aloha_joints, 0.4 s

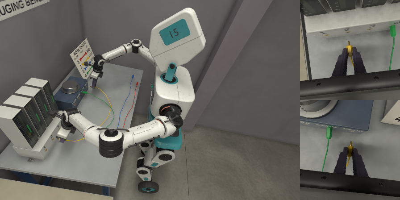R joints 98 42 -109 84 -93 68 -133, 585 -262 74, 23 -2 -97, -6 -100 1, 16. L joints 104 38 -120 85 -91 55 -134, 613 238 77, 34 -2 -94, -5 -100 0, 16. Torso joints 380. Base. Camera 239 716 946, -9 -72 -69, -98 -4 18
[1.821, 0.658, -2.102, 1.484, -1.590, 0.962, -2.337, 0.12, 1.710, 0.728, -1.908, 1.474, -1.619, 1.185, -2.313, 0.12, 0.380, 0.000, 0.000, 0.000]

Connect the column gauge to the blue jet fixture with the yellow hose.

[1.763, 0.614, -2.091, 1.386, -1.578, 0.933, -2.392, 0.00, 1.666, 0.690, -1.907, 1.390, -1.625, 1.148, -2.347, 0.00, 0.380, 0.000, 0.000, 0.000]
